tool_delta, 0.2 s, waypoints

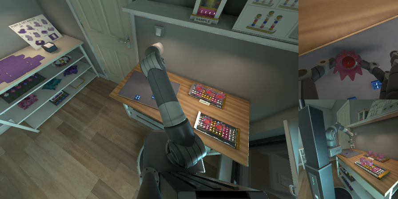R 63 736 746, 1 100 0, 69 0 -73, 59, tips 0 -43 169, 30 112 167, 0 39 169, -30 112 167. Camera 824, 0 85 53, 100 0 0

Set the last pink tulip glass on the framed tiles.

R502530462500500505485t500508498i500492505m500488497r500494503
